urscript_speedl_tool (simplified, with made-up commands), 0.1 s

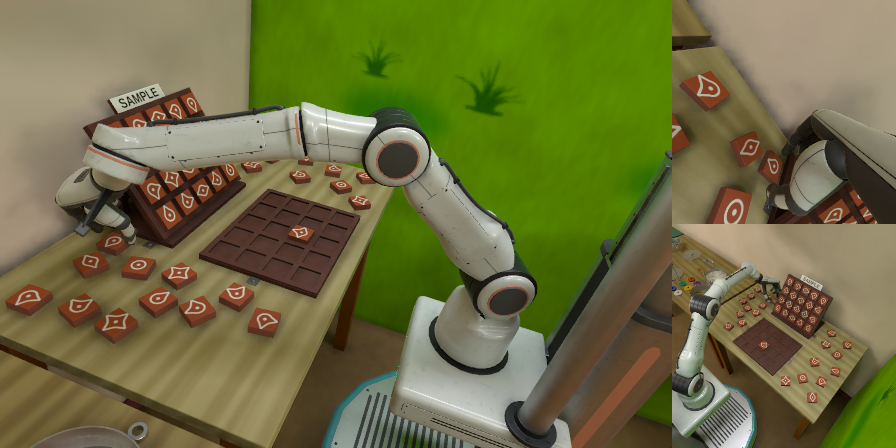R -386 550 714, 12 91 39, -95 -1 32, 36, tips 21 27 176, 21 106 178, 9 62 105, -14 58 93, -30 55 85. Base. Camera 602, 8 55 83, 99 -14 0

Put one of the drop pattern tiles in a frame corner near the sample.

speedl(in_tool([-0.001, 0.006, 0.010, 0.00, 0.00, 0.00]), a=5)
rq_move(188)
set_thumb([0.000, 0.000, 0.000])
set_index([0.000, 0.000, 0.000])
set_middle([0.000, 0.000, 0.000])
set_ring([0.000, 0.000, 0.000])
set_little([0.000, 0.000, 0.000])
set_base([0.000, 0.000, 0.00])
